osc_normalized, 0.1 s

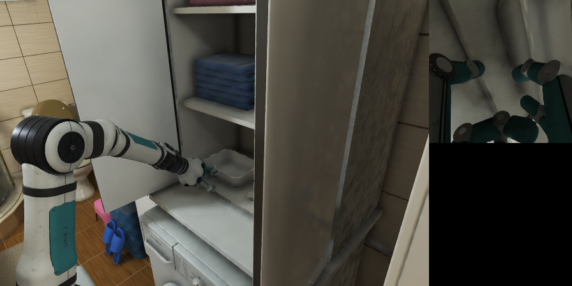R 649 195 49, 71 0 -70, 21 -95 21, 64, tips 0 -43 146, 33 -10 146, 20 28 146, -25 34 147, 20 7 93. Camera 49 -522 660, 60 67 -44, 72 -69 -5

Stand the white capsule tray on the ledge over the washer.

[0.057, 0.013, 0.049, 0.000, 0.000, 0.000, 0.19, 0.000, 0.000, 0.000, 0.000, 0.000, 0.000, 0.000, 0.000, 0.000, 0.000, 0.000, 0.000, 0.000, 0.000, 0.000]
